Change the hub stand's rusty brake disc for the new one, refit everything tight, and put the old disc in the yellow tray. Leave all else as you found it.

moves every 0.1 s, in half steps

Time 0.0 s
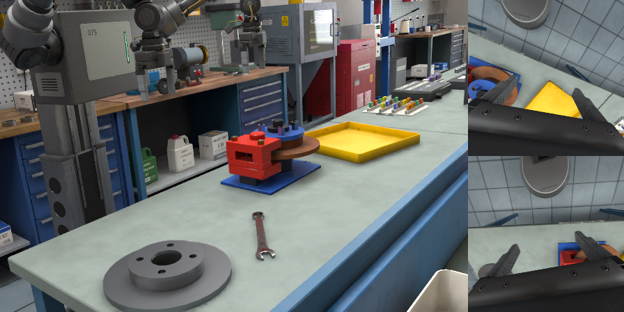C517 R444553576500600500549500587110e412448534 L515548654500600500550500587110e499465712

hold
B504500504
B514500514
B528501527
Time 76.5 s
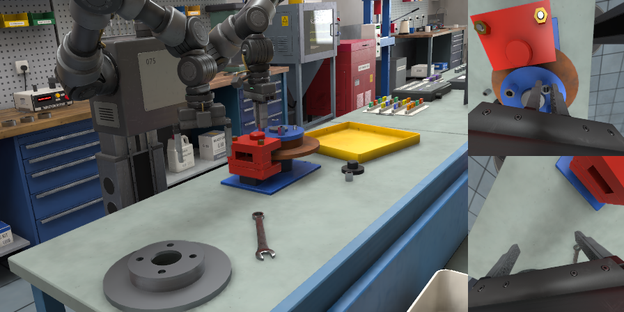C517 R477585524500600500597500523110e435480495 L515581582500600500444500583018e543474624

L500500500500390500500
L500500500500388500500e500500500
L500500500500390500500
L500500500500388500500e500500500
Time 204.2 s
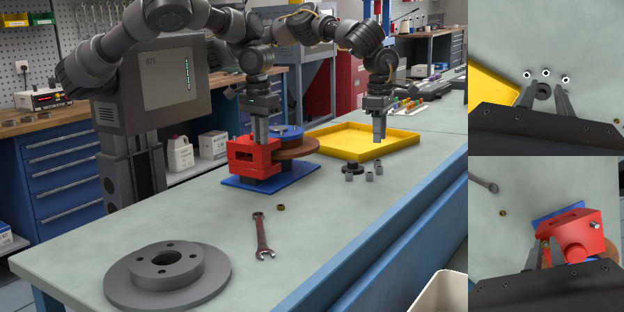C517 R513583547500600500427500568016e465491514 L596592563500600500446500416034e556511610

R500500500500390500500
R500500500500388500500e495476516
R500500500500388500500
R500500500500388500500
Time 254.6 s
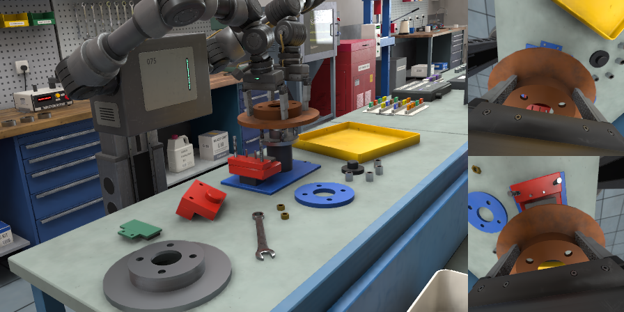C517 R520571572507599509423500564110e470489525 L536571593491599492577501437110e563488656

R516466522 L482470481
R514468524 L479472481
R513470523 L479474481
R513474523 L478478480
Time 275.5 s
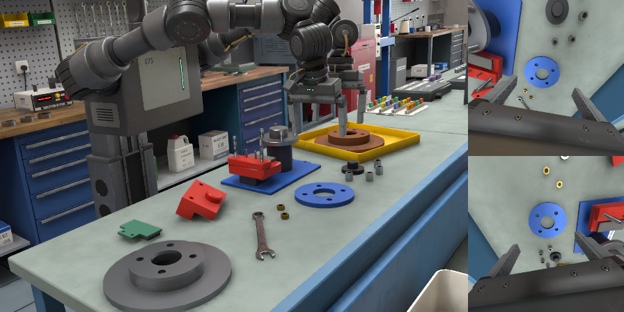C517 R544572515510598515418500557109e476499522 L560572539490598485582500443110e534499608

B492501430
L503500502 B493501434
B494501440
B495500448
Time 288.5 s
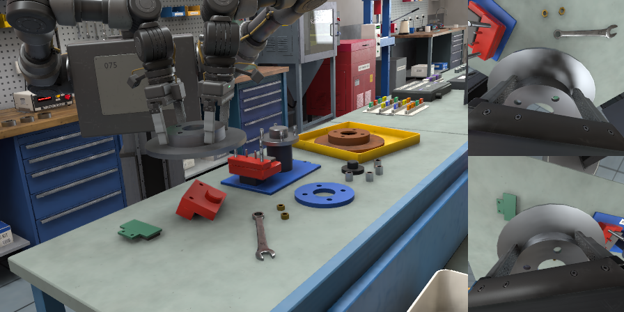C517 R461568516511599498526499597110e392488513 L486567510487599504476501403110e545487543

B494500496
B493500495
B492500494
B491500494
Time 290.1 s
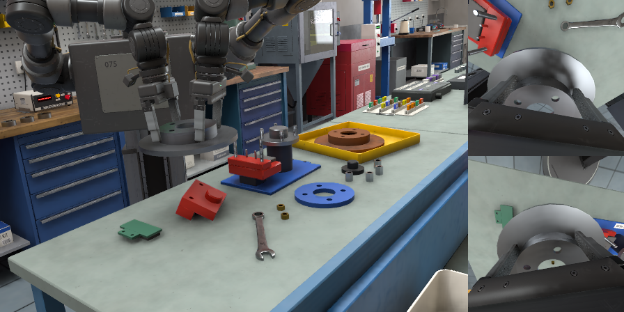C517 R456568524511599497529500596110e387488523 L481567516488599504472501404110e541487547

B500500507
B500500508
B500500509
B500500510
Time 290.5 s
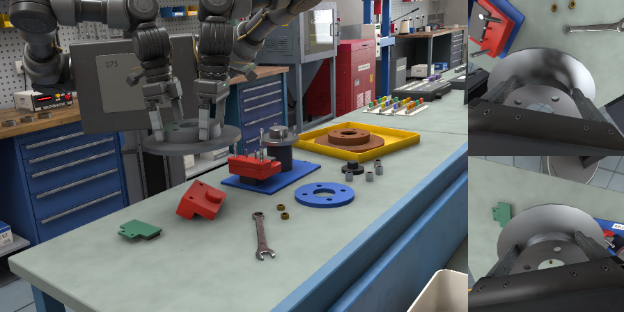C517 R458568525511599497527500596110e389488523 L483567518488599504474501403110e543487550

B500500511
B500500512
B500500514
B500500514
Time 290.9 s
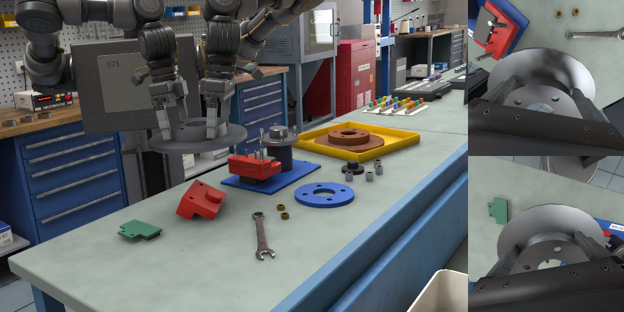C517 R462568526512599498524500597110e393488521 L487567520488599504478501403110e545487555

B500500515
B500500515
B500500516
B500500517
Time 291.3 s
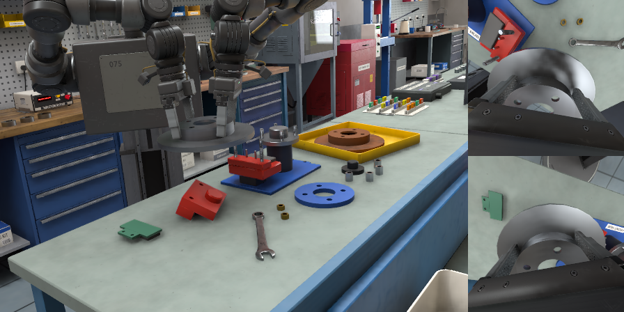C517 R466568528512599498519500598110e398488520 L492567523487599503482501402110e548487560

B500500518
B500500517
B500500517
B500500518
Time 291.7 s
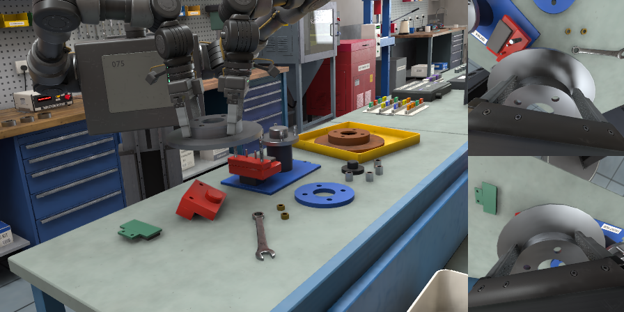C517 R471568530512599499514500599110e403488519 L497567527487599502487501401110e552487567

B500500518
B500500518
B500500518
B500500517
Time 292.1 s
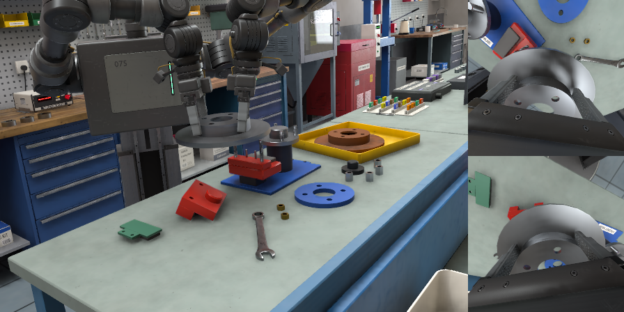C517 R476568533512599499508500600110e409488518 L502567531487599502493501400110e555487574

B500500516
B500500517
B500500516
B500500515
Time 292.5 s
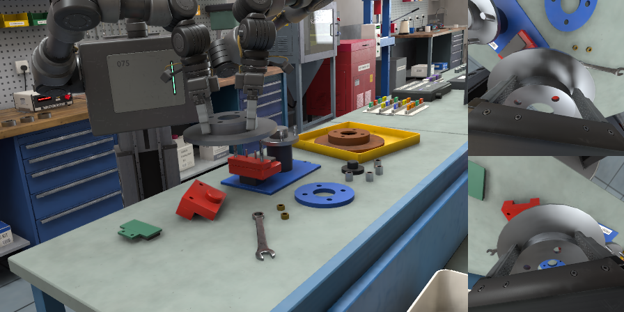C517 R481568536512599500504500600110e414488518 L507567535487599501498501400110e557487581

B500500514
B500500514
B500500513
B500500512
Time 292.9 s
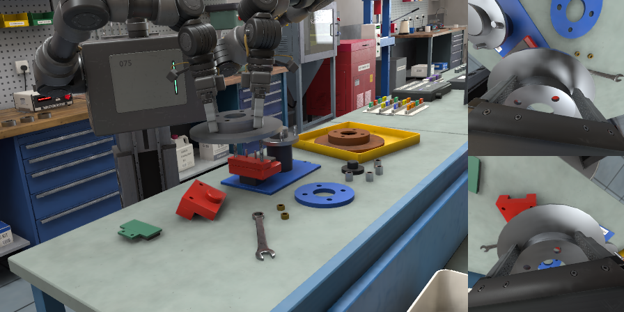C517 R484568539512599501499500600110e419488517 L511567539487599500502501400110e559487587

B500500510
B500500509
B500500508
B500500507
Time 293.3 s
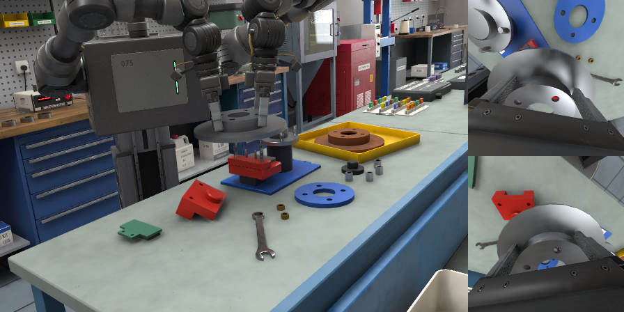C517 R487568540512599501497500600110e422488517 L513567542487599500505501400110e560487590

B500500506
B500500504
B500500503
hold
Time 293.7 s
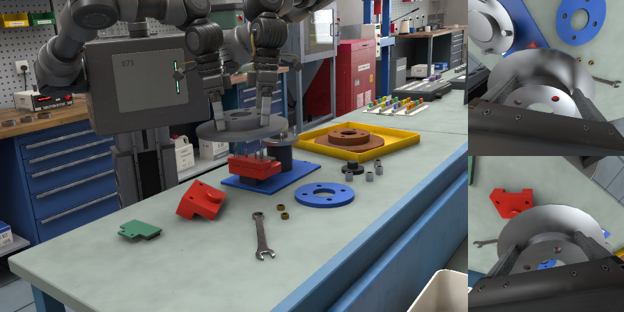C517 R488568541512599501495500600110e423488517 L514567543487599500506501400110e560487592

hold
B500500501
B500500502
B500500504
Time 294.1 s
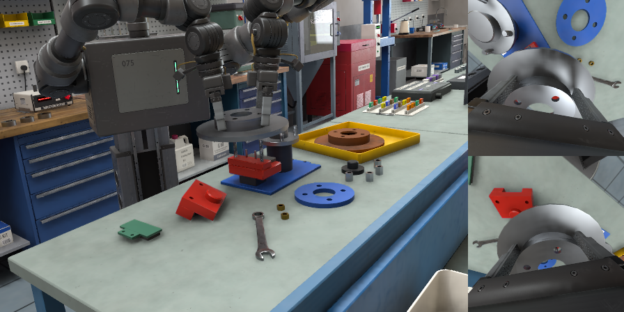C517 R488568542512599501495500600110e424488517 L514567543487599500507501400110e560487593

B500500506
B500500507
B500500508
B500500509
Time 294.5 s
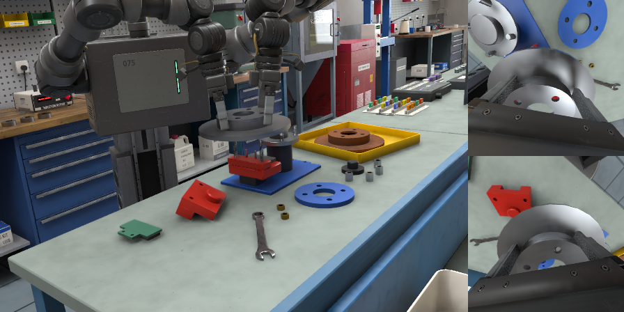C517 R490568543512599501493500600110e426488517 L516567545487599500509501400110e561487596

B500500510
B500500511
B500500512
B500500513
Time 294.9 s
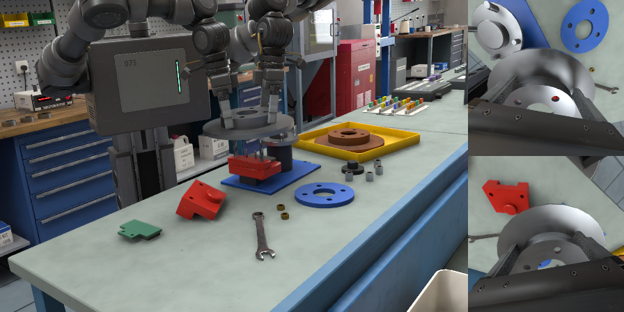C517 R493568545512599502490500599110e429488517 L518567548487599499512501401110e562487600

L472484501497504510500 B500500514
B500500515
L471482498 B500500516
L471482498 B500500517
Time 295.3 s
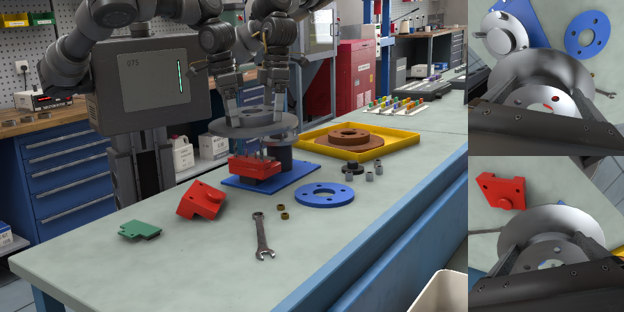C517 R496568548511599502485500599110e434488518 L522567553487599498516501401110e562487606

B500500517
B500500517
B500500517
B500500518
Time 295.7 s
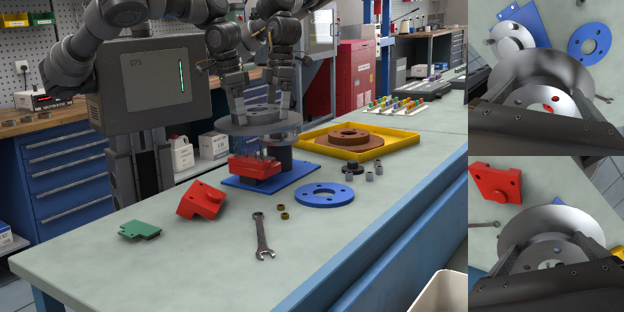C517 R500568552511599503480500598110e440488519 L525567558487599498521501402110e563487614

B500500518
B500500518
B500500517
B500500517
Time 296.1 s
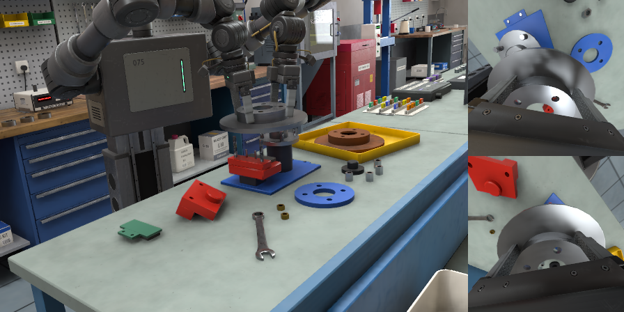C517 R504568557511599503475500597110e445488520 L529567564487599497527501404110e564487621

B500500517
B500500517
B500500517
B500500516
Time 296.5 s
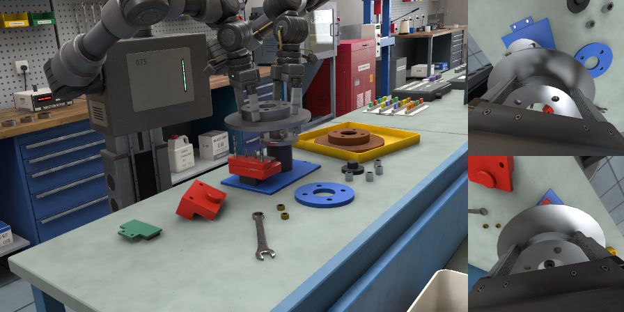C517 R507568561511599504470500595110e451488521 L532567569488599497532501405110e564487629

B500500515
B500500514
B500500513
B500500512
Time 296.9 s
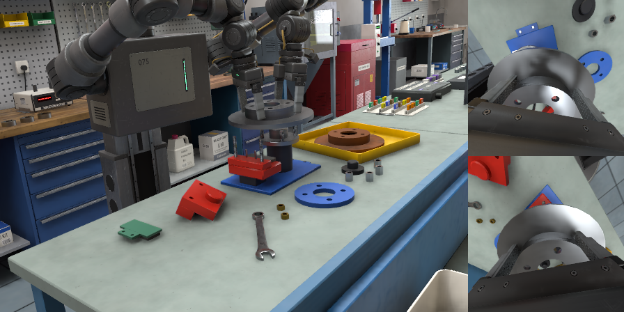C517 R510568565511599504466500594110e455488522 L534567574488599496536501407110e563487635

B500500512
B500500511
B500500509
B500500508
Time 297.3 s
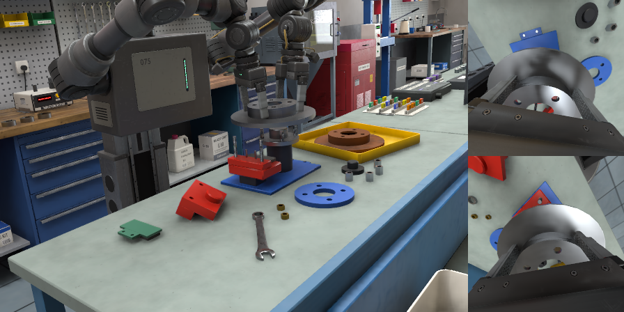C517 R512568568511599505463500593110e459488524 L536567578488599496539501408110e563487639

B500500507
B500500505
B500500504
hold
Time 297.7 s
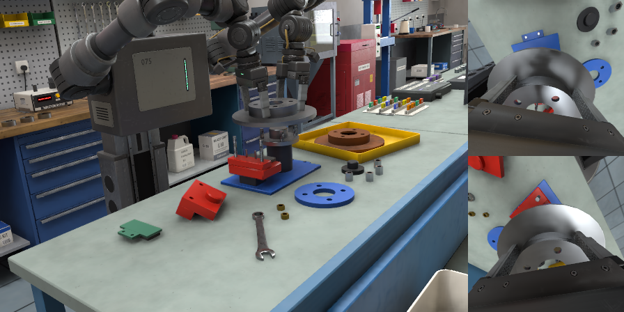C517 R512568569511599505461500592110e460488524 L536567579488599495540501408110e563487642

hold
B500500501
B500500504
B500500508
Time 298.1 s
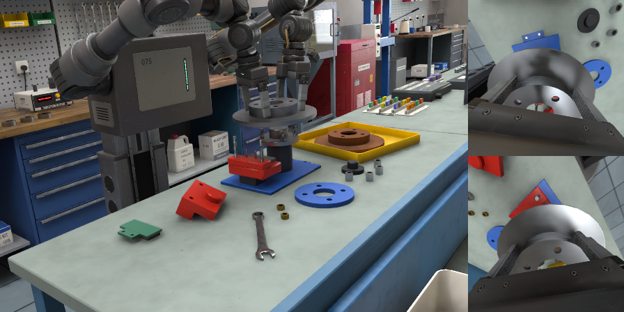C517 R513568569511599505460500592110e461488524 L537567580488599495541501409110e562487643

B500500511
B500500514
B500500515
B500500516
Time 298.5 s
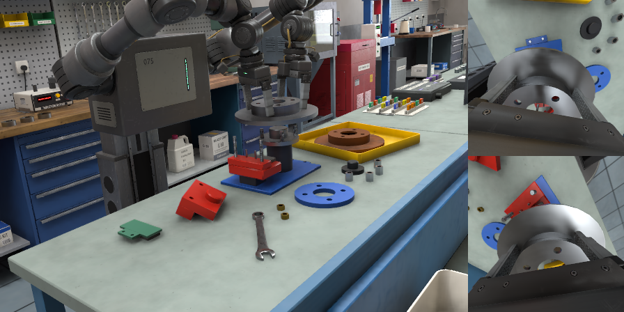C517 R515568573510599505457500590110e465488526 L538567585488599495544501410110e562487648

B500500515
B500500513
B500500511
B500500508
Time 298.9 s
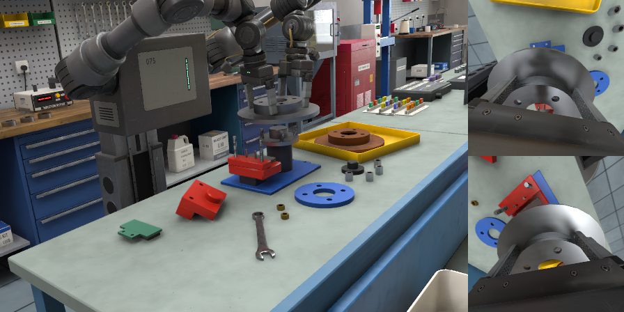C517 R517568577510599506453500588110e469488528 L540567589488599494548501412110e560487654

B500500505
hold
hold
hold
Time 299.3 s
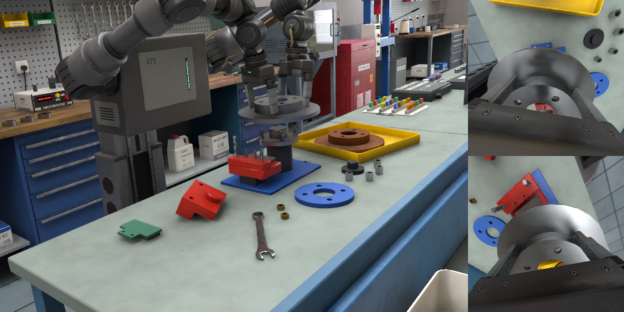C517 R517568578510599506452500588110e470488528 L540567590489599494549501413110e560487655

R515486514 L471492488
R513494515504502488500 L471500488493506509500
R513500515 L470504487
R515500514504502488500 L470504487491506511500
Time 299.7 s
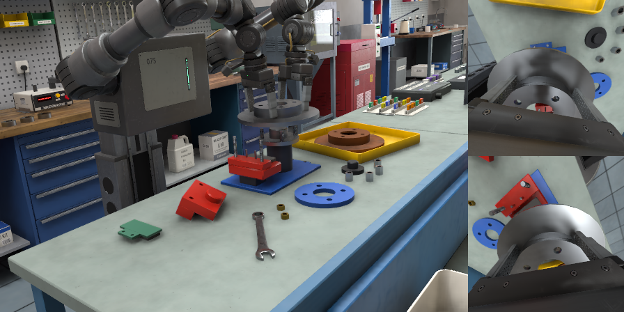C517 R517571578510599505453500588110e470489528 L540571590488599494548500412110e561488654

R515498514 L471502488
R515494514 L471498488
R516490515506500489500 L473494489
R517486514 L473492489
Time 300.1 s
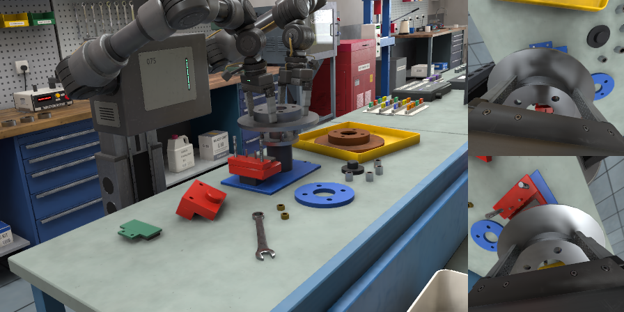C517 R516574578509599505454500589110e472491528 L539574590488599494547500412110e562491654

R517484514504500488500 L474488487491504511500
R517484514 L474486487
L473486489
hold
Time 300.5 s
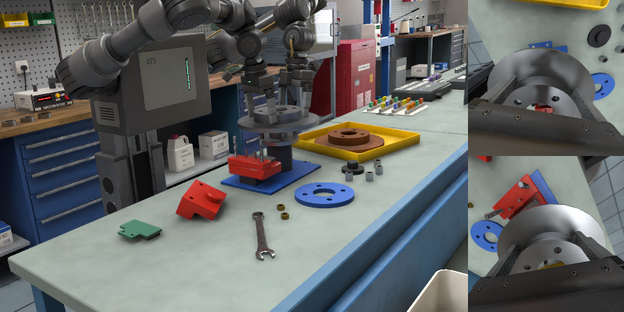C517 R516575578509600504454501589110e472492529 L539575590487599493547500412110e563492654

hold
hold
R516486512 L473488486
R515494510 L472496483
R515506510 L472510483
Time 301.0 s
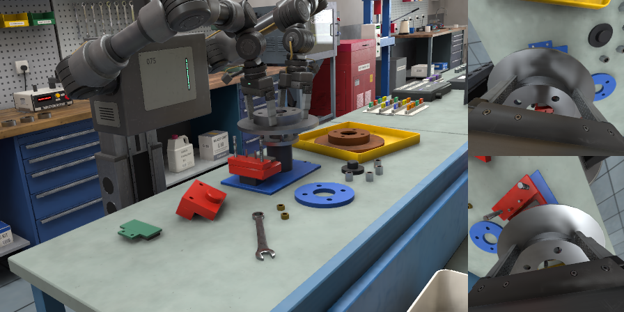C517 R516577577509600504454501589110e472493528 L539577590487599493547500412110e563493654

R517516511 L474520485
R517520514 L474524487
R516516515 L473518489
R516508515 L473510489
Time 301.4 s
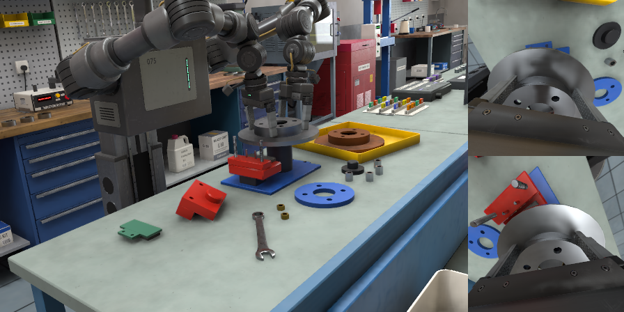C517 R516585577509600504454501589110e474498527 L539585589487599493547500412110e565498652

R516500515 L473502489
R517494514 L474498487494506508500
R516492515 L473496489
R516490515506500489500 L473494489
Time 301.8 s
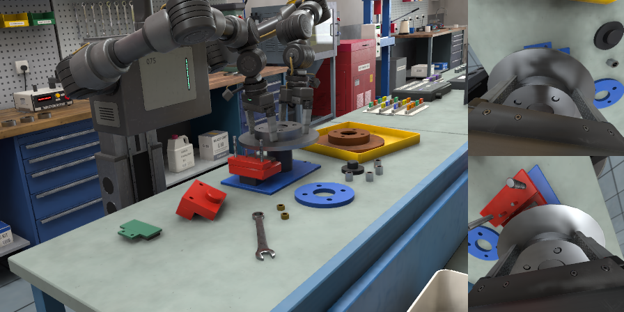C517 R516587577509599504454501589110e475500527 L539587589488599493547499412110e566500651

L472490491494504511500
hold
hold
R516484515 L471488488
R516492515 L471496488
